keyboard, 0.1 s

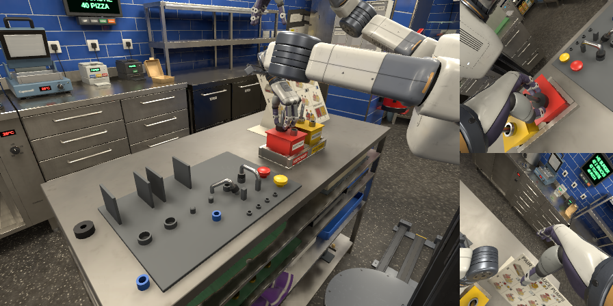R 136 -24 987, 0 100 0, -86 0 51, 96, tips 15 -12 123, 21 106 124, 4 106 125, -13 107 122, -28 104 102. L 178 290 798, -1 100 1, -54 -1 84, 33, tips 15 -22 124, 23 -70 125, 6 -71 124, -11 -43 56, -22 -41 51. Base. Camera 421, 0 45 89, 100 0 0

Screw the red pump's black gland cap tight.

L> d1 q1 z2 thumb 0 4 0 index 0 -3 0 middle 0 -3 0
